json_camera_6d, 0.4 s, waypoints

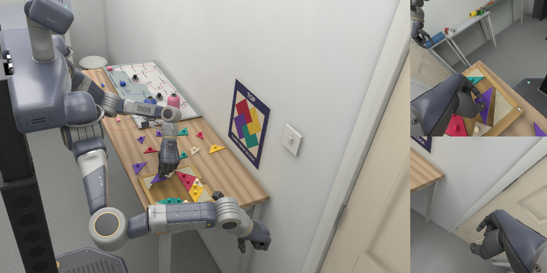R 137 336 1186, -8 81 58, 89 -20 40, 18, tips 15 24 125, 15 70 126, 7 43 74, -10 40 66, -22 39 60. L -176 146 1542, -28 81 52, -25 -58 77, 1, tips 15 -35 124, 16 -58 125, 7 -44 67, -9 -41 59, -21 -41 54. Base. Camera 1094, 8 -81 -58
{"right": {"position": [0.137, 0.336, 1.186], "rotation": [-0.444, -0.550, 0.708, 0.893, -0.202, 0.403], "gripper": 0.018, "thumb": [0.015, 0.024, 0.125], "index": [0.015, 0.070, 0.126], "middle": [0.007, 0.043, 0.074], "ring": [-0.010, 0.040, 0.066], "little": [-0.022, 0.039, 0.060]}, "left": {"position": [-0.176, 0.146, 1.542], "rotation": [-0.928, -0.089, -0.361, -0.245, -0.584, 0.774], "gripper": 0.001, "thumb": [0.015, -0.035, 0.124], "index": [0.016, -0.058, 0.125], "middle": [0.007, -0.044, 0.067], "ring": [-0.009, -0.041, 0.059], "little": [-0.021, -0.041, 0.054]}, "base": [0.000, 0.000, 0.000]}

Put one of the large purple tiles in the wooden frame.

{"right": {"position": [0.137, 0.338, 1.185], "rotation": [-0.444, -0.549, 0.708, 0.892, -0.202, 0.404], "gripper": 0.018, "thumb": [0.015, 0.024, 0.125], "index": [0.015, 0.070, 0.126], "middle": [0.007, 0.043, 0.074], "ring": [-0.010, 0.040, 0.065], "little": [-0.021, 0.039, 0.059]}, "left": {"position": [-0.177, 0.154, 1.544], "rotation": [-0.939, -0.112, -0.324, -0.203, -0.581, 0.788], "gripper": 0.000, "thumb": [0.016, -0.041, 0.122], "index": [0.017, -0.053, 0.124], "middle": [0.006, -0.044, 0.067], "ring": [-0.010, -0.040, 0.060], "little": [-0.021, -0.041, 0.054]}, "base": [0.000, 0.000, 0.000]}
